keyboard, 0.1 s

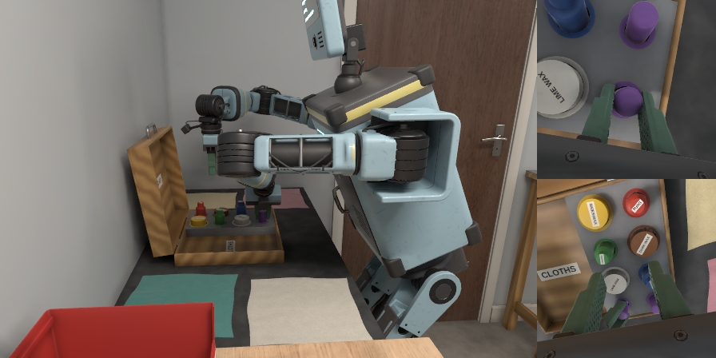R -184 324 1221, 0 100 0, -8 0 100, 44. L -19 471 1185, -3 88 47, 100 0 6, 25. Base. Camera 1332, 0 28 96, 100 0 0

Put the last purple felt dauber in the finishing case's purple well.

L> z17
